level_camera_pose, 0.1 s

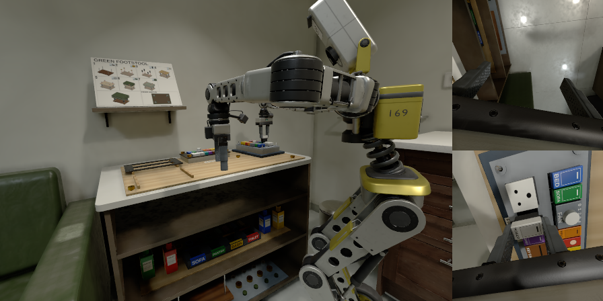R 246 154 1332, 0 100 0, -84 0 -54, 43. L -23 149 623, 0 100 0, 18 0 -98, 110. Base. Camera 1075, -1 18 98, 100 4 0
R562538583500600500416500446043 L494537406500600500518500402110 B500500500

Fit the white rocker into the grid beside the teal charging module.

R561541583500600500416500446033
